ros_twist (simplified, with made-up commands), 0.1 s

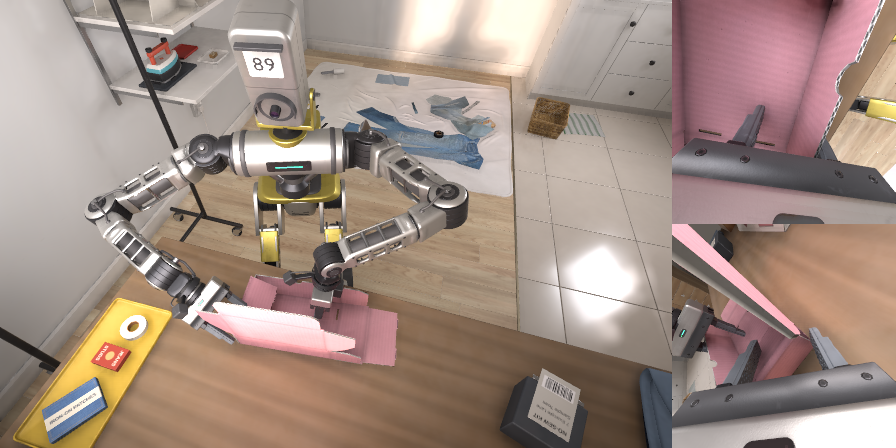R 466 -121 60, 37 74 -57, 62 -65 -45, 68. L 395 70 15, -2 -13 -99, -98 19 0, 53. Base. Camera 834 91 850, -65 3 -76, 5 100 0

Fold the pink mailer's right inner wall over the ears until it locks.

right_twist: {linear: {x: -0.006, y: 0.000, z: -0.006}, angular: {x: -0.02, y: 0.25, z: -0.29}}
right_gripper: {position: 0.065}
left_twist: {linear: {x: 0.000, y: 0.000, z: 0.000}, angular: {x: 0.00, y: 0.00, z: 0.00}}
left_gripper: {position: 0.054}
cmd_vel: {linear: {x: 0.000, y: 0.000}, angular: {z: 0.00}}
